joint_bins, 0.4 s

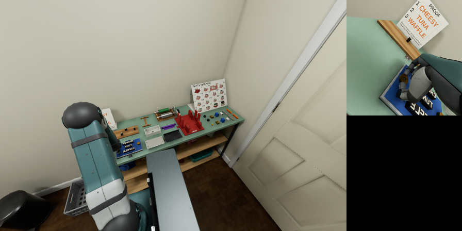R joints 76 41 122 -21 -1, 193 -486 17, 0 -1 -100, 24 -97 1, 11, tips 15 28 107, 18 64 108, 7 45 63. Torso joints 637. Base. Head -105 41. Camera -83 92 797, -20 -73 -66, -97 26 0

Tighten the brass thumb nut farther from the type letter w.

130 128 131 125 168 0 128 128 128 128 128 128 128 128 128 128 128 128 128 128 128
